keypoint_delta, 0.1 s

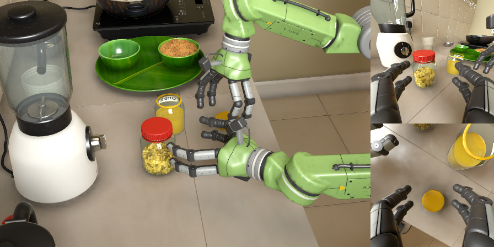R 57 741 1071, -20 97 -16, -62 1 78, 84, tips 18 -50 147, 18 50 147, -18 50 147, -18 -50 147. L -13 704 915, -79 10 60, 60 0 80, 90, tips 18 53 146, 18 -53 147, -18 -53 147, -18 53 146. Camera 786, -2 58 81, 100 3 0

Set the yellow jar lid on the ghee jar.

R501506503504499502500500498t500500500i500500500m500500500r500500500 L503497501505500504498500499t500500500i500499500m500500500r500501500
